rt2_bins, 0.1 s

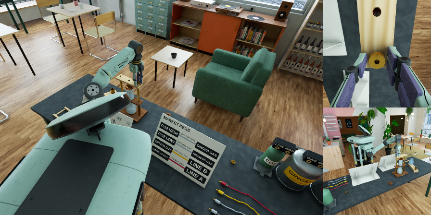R 776 49 348, 0 0 -100, 93 -36 0, 36. Base. Camera -182 -269 1073, 71 10 -69, 19 -98 5

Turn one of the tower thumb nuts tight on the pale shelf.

0 128 127 128 128 128 171 178 128 128 128
